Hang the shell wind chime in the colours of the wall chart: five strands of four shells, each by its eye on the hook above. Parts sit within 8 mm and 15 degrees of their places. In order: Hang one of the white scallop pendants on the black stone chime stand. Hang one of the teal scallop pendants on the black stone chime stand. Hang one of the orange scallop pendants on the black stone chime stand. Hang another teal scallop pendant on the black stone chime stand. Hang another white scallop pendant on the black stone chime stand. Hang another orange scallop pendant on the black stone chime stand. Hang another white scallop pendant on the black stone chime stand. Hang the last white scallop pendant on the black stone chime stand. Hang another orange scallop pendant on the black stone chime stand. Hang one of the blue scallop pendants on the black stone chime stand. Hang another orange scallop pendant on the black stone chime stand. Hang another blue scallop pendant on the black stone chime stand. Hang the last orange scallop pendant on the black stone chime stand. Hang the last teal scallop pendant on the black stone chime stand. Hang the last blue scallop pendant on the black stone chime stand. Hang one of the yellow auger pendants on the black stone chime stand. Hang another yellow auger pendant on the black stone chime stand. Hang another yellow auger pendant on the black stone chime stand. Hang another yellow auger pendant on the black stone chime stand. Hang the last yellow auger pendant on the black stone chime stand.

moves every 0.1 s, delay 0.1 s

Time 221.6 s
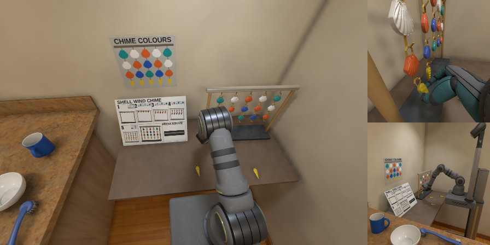C548 R548679399497564577600500504008t513524604i513552605m505537558e520581323 E493549

R499507507527500502500
R499506506524500501500
R500504504516500501500
R500502502
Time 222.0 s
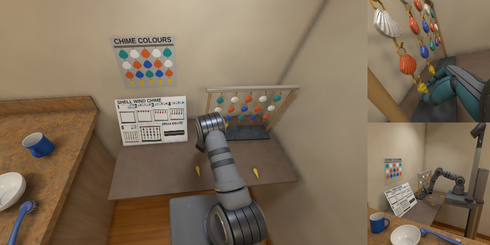C548 R548681402497538592600500504008t513524604i513552605m505537558e519592328 E493549

hold
hold
hold
Rt500502500i501498500
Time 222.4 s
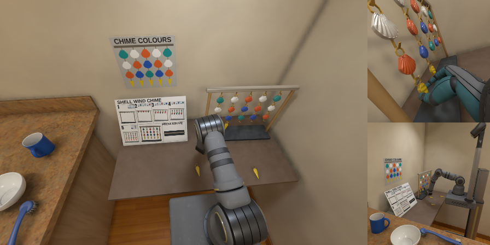C548 R547681402496534594600500504008t513524604i513552605m505537558e518595329 E493549

Rt499500500i500499500
Rt500499500i500501500
Rt500498500i499502500
Rt500498500i499503500
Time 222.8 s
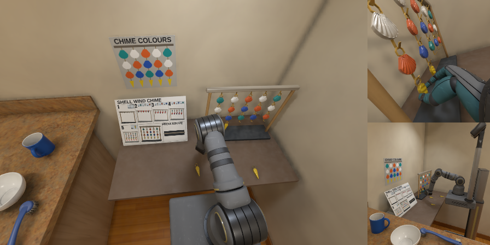C548 R547681402496534594600500504010t513522605i513553606m505537558e518595329 E493549

Rt500497500i500503500
Rt500495500i500507500m500500502
Rt500496500
hold
